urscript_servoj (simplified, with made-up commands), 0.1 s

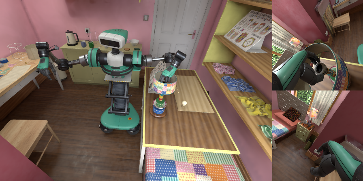R joints 39 73 21 108 88 -104 16, 417 -411 1149, 0 17 -99, 100 10 1, 39, tips 15 10 125, 15 83 126, 6 44 74, -10 40 66, -21 39 59. L joints 76 101 -38 102 125 -89 -36, 380 426 1127, -1 1 -100, -67 74 1, 39, tips 15 -20 124, 24 -73 126, 6 -74 125, -10 -43 56, -22 -41 51. Torso joints 213. Base. Camera 1189 237 1705, -77 -2 -64, -6 100 3
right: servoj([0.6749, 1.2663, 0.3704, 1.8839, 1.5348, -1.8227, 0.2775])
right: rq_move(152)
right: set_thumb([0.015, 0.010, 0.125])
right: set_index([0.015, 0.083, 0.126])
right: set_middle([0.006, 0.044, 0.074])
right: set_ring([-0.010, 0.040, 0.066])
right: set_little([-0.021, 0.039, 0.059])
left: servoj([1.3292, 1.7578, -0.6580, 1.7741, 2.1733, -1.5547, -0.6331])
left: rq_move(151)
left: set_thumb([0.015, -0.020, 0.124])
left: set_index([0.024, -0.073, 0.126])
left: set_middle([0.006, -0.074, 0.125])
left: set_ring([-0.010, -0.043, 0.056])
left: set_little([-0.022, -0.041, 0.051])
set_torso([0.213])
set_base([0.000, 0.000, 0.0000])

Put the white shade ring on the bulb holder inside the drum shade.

right: servoj([0.6746, 1.2661, 0.3716, 1.8849, 1.5350, -1.8236, 0.2782])
right: set_index([0.015, 0.084, 0.126])
left: servoj([1.3013, 1.9144, -0.6607, 1.9433, 2.0628, -1.3561, -0.2415])
left: rq_move(147)
left: set_thumb([0.016, -0.018, 0.124])
left: set_index([0.024, -0.074, 0.126])
left: set_middle([0.006, -0.075, 0.125])
left: set_ring([-0.010, -0.042, 0.056])
left: set_little([-0.021, -0.041, 0.051])
set_base([0.000, 0.000, 0.0003])
